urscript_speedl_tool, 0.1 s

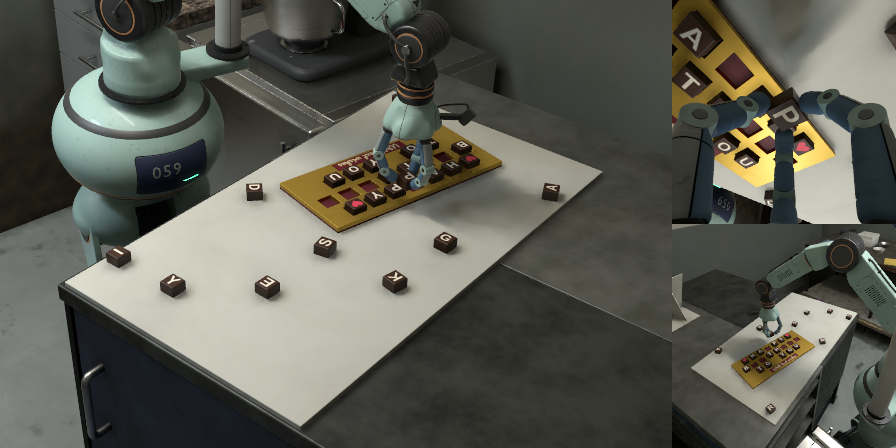R 150 963 1563, -1 100 3, -49 2 -87, 30, tips 0 -22 147, 20 11 146, -21 12 147. Base. Camera 1962, 2 56 83, 100 -3 0

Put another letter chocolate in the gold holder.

speedl(in_tool([-0.025, -0.159, 0.069, 0.00, -0.02, -0.27]), a=5)
rq_move(227)
set_thumb([0.000, 0.000, 0.000])
set_index([0.000, 0.000, 0.000])
set_middle([-0.004, -0.011, -0.002])
set_base([0.000, 0.000, 0.00])
